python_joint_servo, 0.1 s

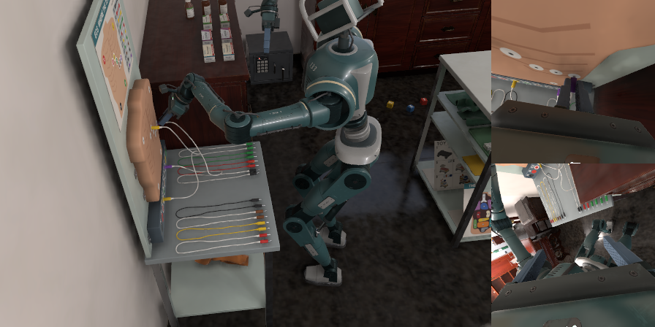R joints -25 132 52 119 -22 60 -143, 322 -88 1178, -5 60 -80, 17 -79 -59, 110. L joints 90 36 -88 84 50 -77 -109, 659 235 1014, 64 23 -74, 33 -94 0, 11. Torso joints 378. Base. Camera -22 1460 2028, 21 -71 -68, -97 -24 -4
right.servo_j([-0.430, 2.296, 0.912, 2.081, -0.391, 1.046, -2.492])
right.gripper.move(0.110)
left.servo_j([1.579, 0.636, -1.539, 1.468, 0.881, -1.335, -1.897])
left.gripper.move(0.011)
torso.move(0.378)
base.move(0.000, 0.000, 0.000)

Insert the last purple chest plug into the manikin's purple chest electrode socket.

right.servo_j([-0.435, 2.300, 0.912, 2.076, -0.391, 1.047, -2.495])
left.servo_j([1.575, 0.621, -1.539, 1.421, 0.869, -1.307, -1.915])
left.gripper.move(0.000)
